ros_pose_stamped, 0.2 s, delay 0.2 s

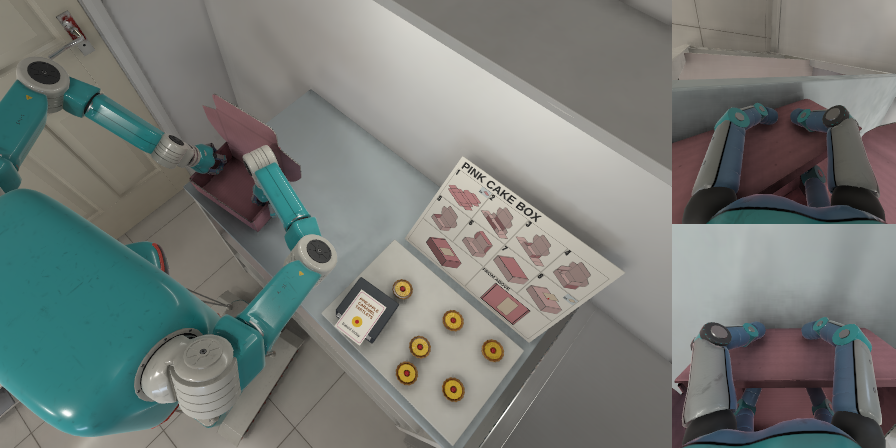R 468 -30 880, 0 1 -100, -66 75 1, 43, tips 0 -33 122, 32 0 122, 0 23 120, -23 0 120. L 496 191 882, 52 -7 -85, 68 64 36, 11, tips 0 18 121, 18 0 121, 0 -6 122, -6 0 121. Base. Camera 115 -464 1886, 36 22 -91, 53 -85 0
right_pose: {position: {x: 0.4681, y: -0.0295, z: 0.8803}, orientation: {x: -0.351, y: 0.936, z: 0.004, w: 0.001}}
right_gripper: {position: 0.0429}
right_thumb: {thumb_x: 0.0000, thumb_y: -0.0335, thumb_z: 0.1216}
right_index: {index_x: 0.0322, index_y: 0.0000, index_z: 0.1216}
right_middle: {middle_x: 0.0000, middle_y: 0.0228, middle_z: 0.1202}
right_ring: {ring_x: -0.0234, ring_y: 0.0000, ring_z: 0.1204}
left_pose: {position: {x: 0.4959, y: 0.1913, z: 0.8821}, orientation: {x: 0.414, y: 0.868, z: 0.085, w: 0.259}}
left_gripper: {position: 0.0111}
left_thumb: {thumb_x: 0.0000, thumb_y: 0.0183, thumb_z: 0.1207}
left_index: {index_x: 0.0176, index_y: 0.0000, index_z: 0.1215}
left_middle: {middle_x: 0.0000, middle_y: -0.0062, middle_z: 0.1220}
left_ring: {ring_x: -0.0060, ring_y: 0.0000, ring_z: 0.1213}
base: {forward: 0.0000, left: 0.0000, turn_left: 0.000}

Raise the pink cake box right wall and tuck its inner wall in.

right_pose: {position: {x: 0.4681, y: -0.0369, z: 0.8770}, orientation: {x: -0.350, y: 0.937, z: 0.002, w: -0.001}}
right_gripper: {position: 0.0231}
right_thumb: {thumb_x: 0.0000, thumb_y: -0.0280, thumb_z: 0.1203}
right_index: {index_x: 0.0245, index_y: 0.0000, index_z: 0.1201}
right_middle: {middle_x: 0.0000, middle_y: 0.0120, middle_z: 0.1160}
right_ring: {ring_x: -0.0125, ring_y: 0.0000, ring_z: 0.1163}
left_pose: {position: {x: 0.4963, y: 0.1928, z: 0.8823}, orientation: {x: 0.411, y: 0.869, z: 0.084, w: 0.261}}
left_gripper: {position: 0.0000}
left_thumb: {thumb_x: -0.0010, thumb_y: 0.0073, thumb_z: 0.1157}
left_index: {index_x: -0.0104, index_y: -0.0120, index_z: 0.1025}
left_middle: {middle_x: -0.0030, middle_y: 0.0228, middle_z: 0.0970}
left_ring: {ring_x: 0.0240, ring_y: 0.0000, ring_z: 0.0923}
base: {forward: -0.0001, left: 0.0000, turn_left: 0.000}
